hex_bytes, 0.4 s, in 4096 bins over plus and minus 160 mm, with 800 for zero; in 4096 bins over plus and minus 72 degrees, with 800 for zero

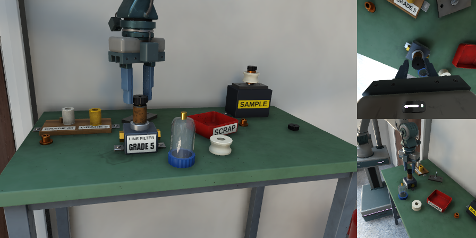R -80 144 576, 0 100 0, 68 0 73, 42. Camera 266, 1 32 95, 100 -5 0

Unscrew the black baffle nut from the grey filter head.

7FA7F67FA7FB7F7D809F5
